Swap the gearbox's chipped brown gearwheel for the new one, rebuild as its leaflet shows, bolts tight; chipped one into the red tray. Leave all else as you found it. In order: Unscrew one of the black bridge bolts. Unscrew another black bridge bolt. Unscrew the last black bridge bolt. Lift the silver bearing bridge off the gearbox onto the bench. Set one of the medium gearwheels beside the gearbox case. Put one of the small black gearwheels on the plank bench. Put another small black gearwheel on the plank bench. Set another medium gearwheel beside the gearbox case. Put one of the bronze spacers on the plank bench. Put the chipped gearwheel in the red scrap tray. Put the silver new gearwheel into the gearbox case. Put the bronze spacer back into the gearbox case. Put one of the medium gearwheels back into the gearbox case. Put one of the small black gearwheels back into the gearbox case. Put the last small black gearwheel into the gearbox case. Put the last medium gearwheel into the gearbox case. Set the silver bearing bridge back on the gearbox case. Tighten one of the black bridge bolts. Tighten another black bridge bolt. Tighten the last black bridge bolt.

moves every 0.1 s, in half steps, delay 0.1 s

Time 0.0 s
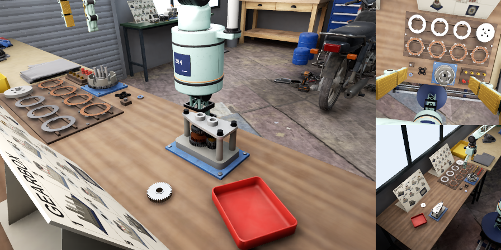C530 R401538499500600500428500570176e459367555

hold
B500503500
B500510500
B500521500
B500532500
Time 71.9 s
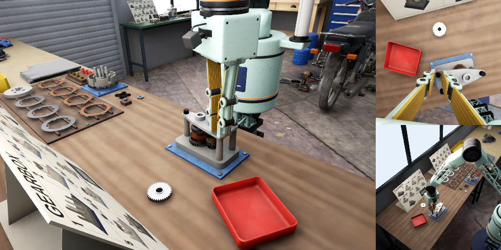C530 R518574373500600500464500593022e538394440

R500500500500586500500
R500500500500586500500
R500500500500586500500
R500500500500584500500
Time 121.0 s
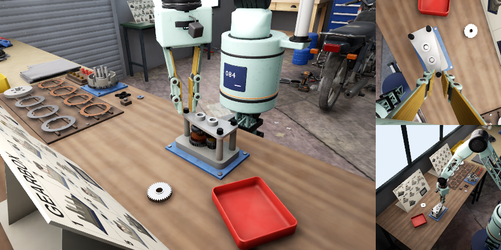C530 R498573402500600500402500481022e525387455

R500500500500586500500
R500500500500586500500
R500500500500586500500
R500500500500584500500
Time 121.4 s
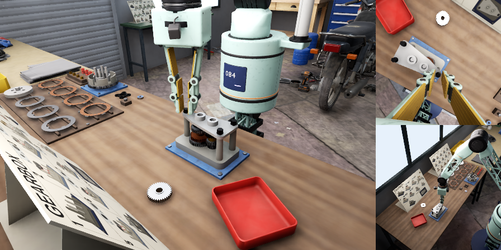C530 R498574402500600500409500542022e525387455

R500500500500584500500
R500500500500586500500
R500500500500586500500
R500500500500586500500
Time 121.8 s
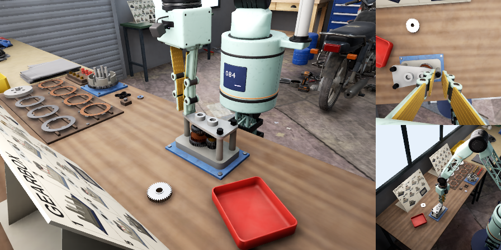C530 R498573402500600500450500587022e525387455

R500500500500584500500
R500500500500586500500
R500502500500586500500
R500500500500586500500
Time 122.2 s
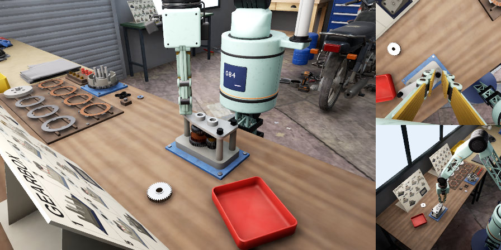C530 R498573402500600500510500600022e525387455

R500500500500584500500
R500500500500584500500
R500500500500586500500
R500500500498586500500
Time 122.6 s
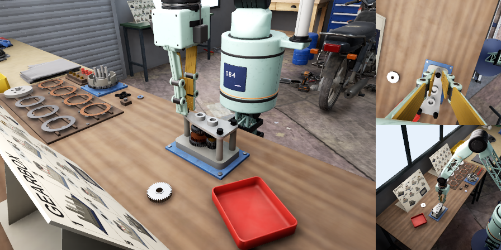C530 R498574402500600500565500576022e525387455

R500500500498586500500
R500500500500586500500
R500500500500586500500
R500500500500584500500
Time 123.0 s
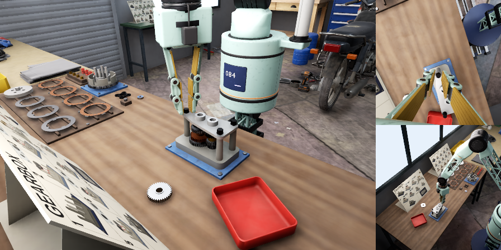C530 R498574402500600500597500523022e525387455

R500500500500570500500
R500500500500538500500
hold
hold
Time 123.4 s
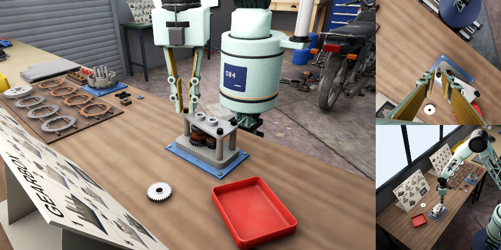C530 R498574402500600500597500476022e525387455

R500500500500498500478
hold
hold
hold
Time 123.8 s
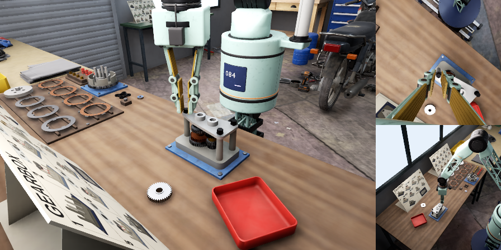C530 R498574402500600500597500476013e525387455

hold
hold
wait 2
R500498498500466500500
R500498500500432500500
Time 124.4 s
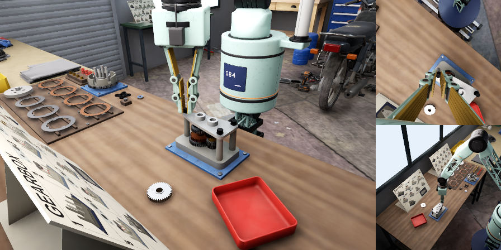C530 R498574402500600500597500476012e525387455

R500498500500416500500
R500498500500416500500
R500498500500416500500
R500498500500416500500
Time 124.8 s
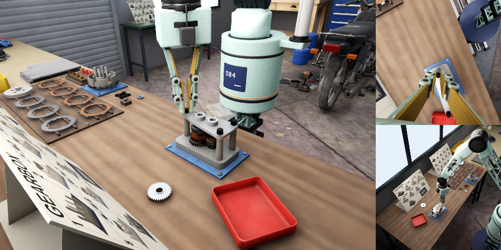C530 R498574402500600500596500529012e525387455

R500498500500418500500
R500498500500418500500
R500496500500416500500
R502496500500416500500
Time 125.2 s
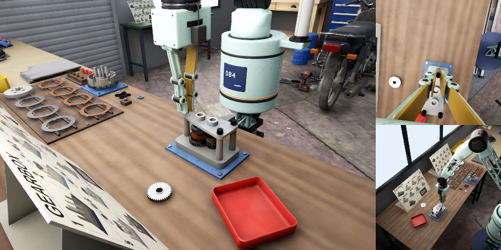C530 R498574402500600500563500578012e525387455

R502496500500416500500
R502496500500416500500
R502496502500416500500
R502496502500416500500
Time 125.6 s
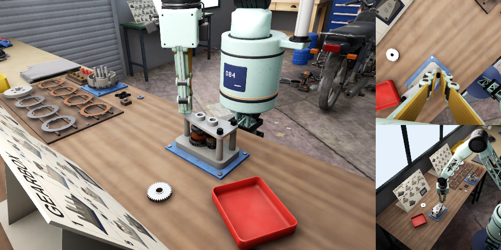C530 R498574402500600500507500600012e525387455

R502496502500416500500
R502496502502416500500
R502496502502416500500
R500496502502418500500
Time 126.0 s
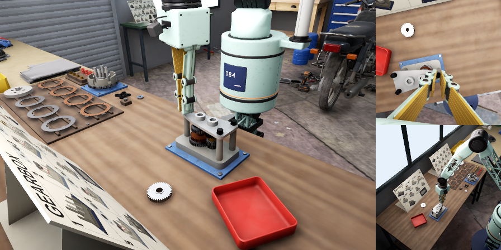C530 R498574402500600499448500586012e525387455

R500494502500416500500
R501494504500416500500
R501494504502416500500
R501494504502416500500
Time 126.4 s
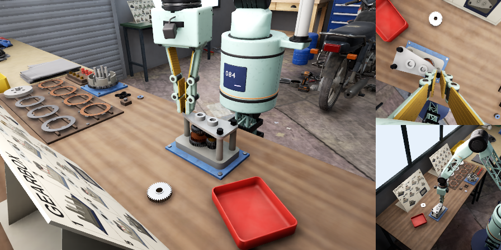C530 R498574402500600499409500541012e525387455

R501494504502416500500
R501494504500416500500
R501494504500416500500
R499494504500416500500
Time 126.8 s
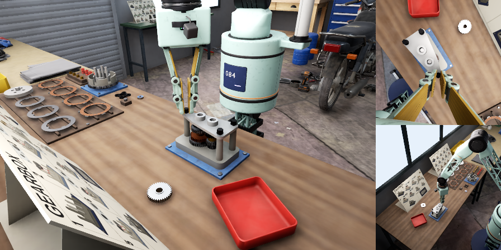C530 R498573402500600500402500481012e525387455

R498494502502416502500
R498494502502418502500
R498494502500416502500
R498492502500416500500
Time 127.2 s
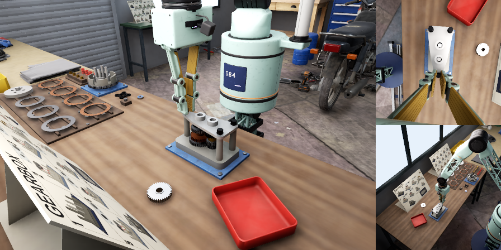C530 R498573402500600500430500429012e525387455

R498496502500420500500
R500500500500444500500
R500500500500476500500
hold
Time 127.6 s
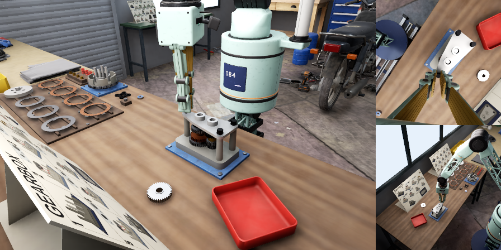C530 R498573402500600500476500403012e525386456

hold
R500504500
R500508500500500500511
hold
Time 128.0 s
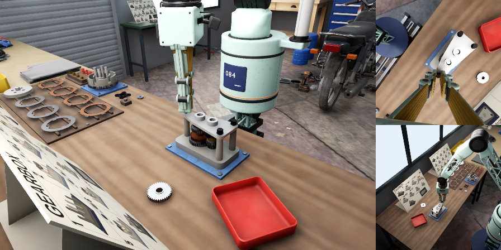C530 R498573402500600500478500403012e525386455

hold
hold
hold
hold
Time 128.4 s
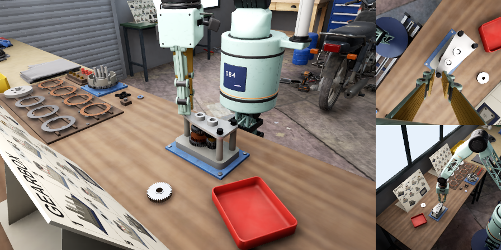C530 R498574402500600500478500403023e525387455

R500498500500504500500
R500484500500520500500
R504468497500538500517
R525462478500548500500
R549470453500550500500
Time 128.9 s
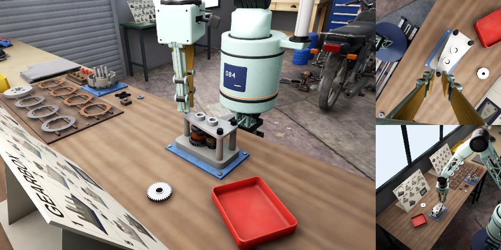C530 R498570402500600500465500406023e526385457

R563496439502550500500
R559518442502546500500
R539540463500530500500
R516542485498512498460
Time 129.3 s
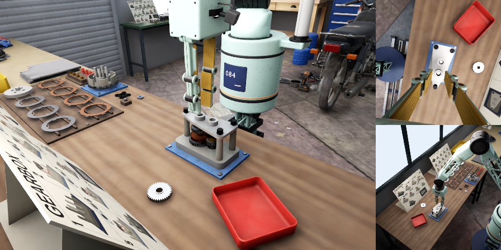C530 R509568392499600501434500425040e534386452

R502528500
hold
hold
hold
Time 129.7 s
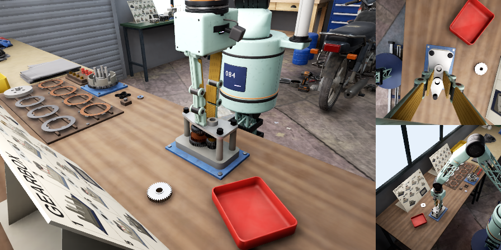C530 R511574390500600500430500428024e533390447

hold
hold
hold
R500496500
R500492502
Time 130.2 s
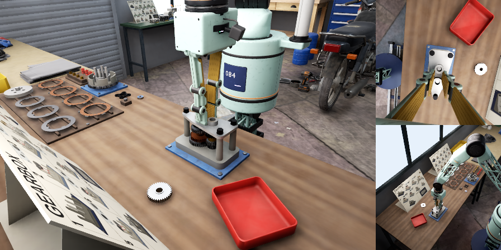C530 R511574390500600500430500428023e533389448

R500486500
R500484500
R500488500
hold
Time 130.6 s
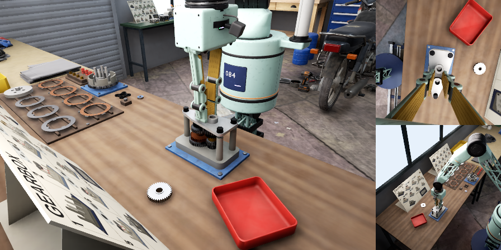C530 R511572390500600500430500428023e534388449

hold
R500498500
hold
R500492500
R500482500
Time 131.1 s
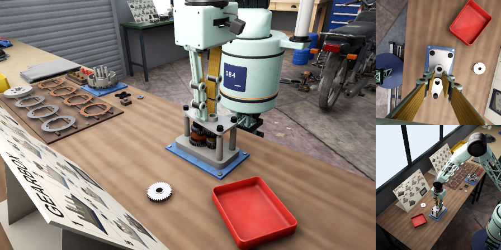C530 R511571390500600500430500428023e534388450

R488470500
R467462499
R441466500
R416480497
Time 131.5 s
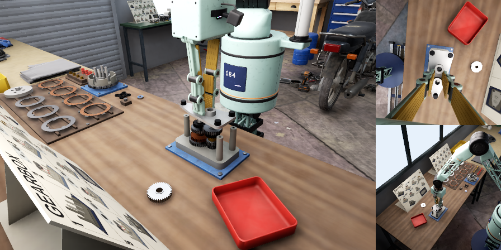C530 R508566390500600500431500428023e534385453

R402502496
R398520496
R404534497
R411548498
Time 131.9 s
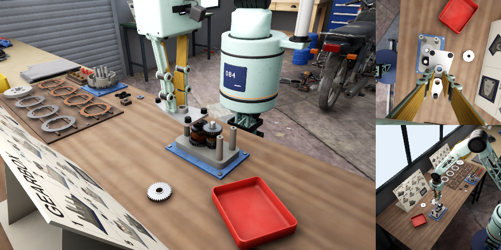C530 R490565389502600500431502428023e522388454

R422564497
R437578498
R455588499
R474592500
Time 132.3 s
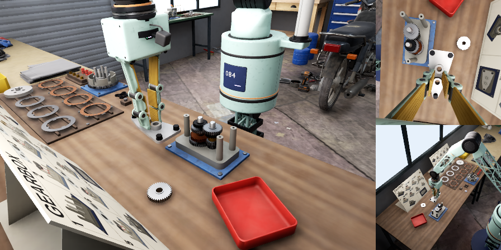C530 R474578389502600501430502428023e510399448

R486580498
R494558499
R500536500
R502524502
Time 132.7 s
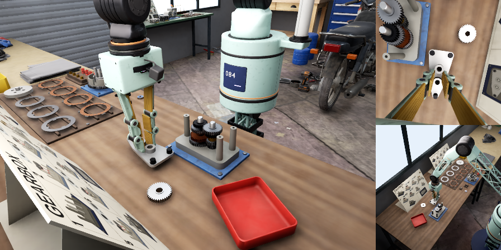C530 R469594389501600500430501428023e503409441

R502516500500500502515
R502506500
hold
hold
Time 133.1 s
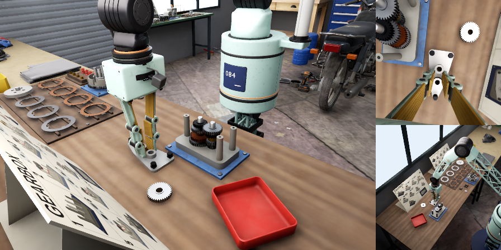C530 R470598389500600500430500428023e502412439

hold
hold
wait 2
R500480500
R500456500500500500523
